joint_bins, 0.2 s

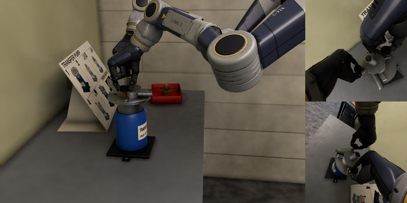R joints -16 52 24 61 16 -97 -67, 599 -69 237, 0 0 -100, 36 93 0, 12, tips 16 27 125, 16 63 126, 6 45 63, -10 43 56, -22 42 51. L joints 18 62 -72 78 30 -76 51, 604 42 236, 0 0 -100, -100 5 0, 12, tips 15 -28 124, 15 -64 126, 6 -45 62, -10 -43 56, -22 -41 51. Torso joints 629. Base. Camera 420 915 538, 11 -92 -37, -99 -10 -2

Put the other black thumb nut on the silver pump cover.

128 127 128 127 128 130 127 0 128 128 128 128 128 128 128 128 128 128 128 128 128 128 128 128 127 127 126 127 130 128 0 128 128 128 128 128 128 128 128 128 128 128 128 128 128 128 128 128 128 128
